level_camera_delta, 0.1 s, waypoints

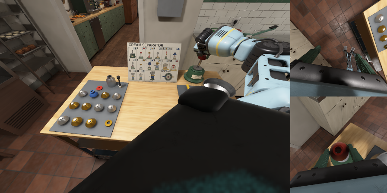R 437 337 719, 48 74 48, 72 -2 -70, 59. L -570 221 -39, 0 100 0, 77 0 64, 110. Base. Head -40 48. Camera 1382, 0 74 67, 100 0 0

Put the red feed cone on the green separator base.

R500523499500500500495 L500500500500500500500 B500500500 E501500
